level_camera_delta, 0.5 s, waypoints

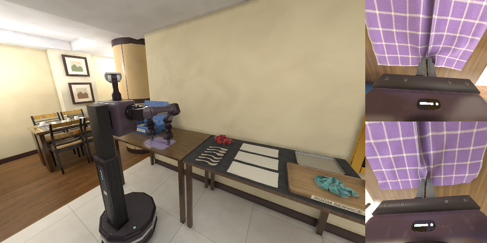R -171 642 1410, -3 100 2, 55 0 83, 3. L -385 642 1551, 3 100 -2, -55 0 -83, 3. Base. Camera 656, -1 26 96, 100 3 0

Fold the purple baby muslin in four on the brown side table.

R500488499499500500503 L499488501500500500497 B500500500
